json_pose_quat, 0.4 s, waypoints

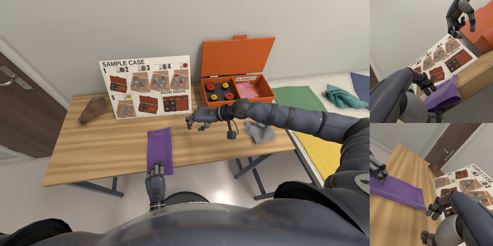R 435 -101 963, 9 24 -96, 33 91 26, 28, tips 15 25 124, 24 69 125, 6 69 125, -10 40 66, -22 39 59. L 303 76 854, 82 -1 -57, -57 0 -82, 38, tips 15 -20 125, 24 -73 125, 6 -73 125, -10 -40 66, -21 -39 59. Base. Head -8 58. Camera 119 -10 1526, 52 -7 -85, -14 -99 0
{"right": {"position": [0.435, -0.101, 0.963], "rotation": [0.025, 0.172, 0.976, 0.130], "gripper": 0.028, "thumb": [0.015, 0.025, 0.124], "index": [0.024, 0.069, 0.125], "middle": [0.006, 0.069, 0.125], "ring": [-0.010, 0.040, 0.066], "little": [-0.022, 0.039, 0.059]}, "left": {"position": [0.303, 0.076, 0.854], "rotation": [0.324, -0.627, 0.628, -0.328], "gripper": 0.038, "thumb": [0.015, -0.020, 0.125], "index": [0.024, -0.073, 0.125], "middle": [0.006, -0.073, 0.125], "ring": [-0.010, -0.040, 0.066], "little": [-0.021, -0.039, 0.059]}, "base": [0.000, 0.000, 0.000], "head": [-0.139, 1.013]}

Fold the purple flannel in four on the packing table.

{"right": {"position": [0.435, -0.101, 0.964], "gripper": 0.029, "little": [-0.021, 0.039, 0.058]}, "left": {"position": [0.299, 0.076, 0.856], "gripper": 0.035, "thumb": [0.015, -0.024, 0.125], "index": [0.024, -0.070, 0.125], "middle": [0.006, -0.070, 0.125], "little": [-0.021, -0.039, 0.060]}}
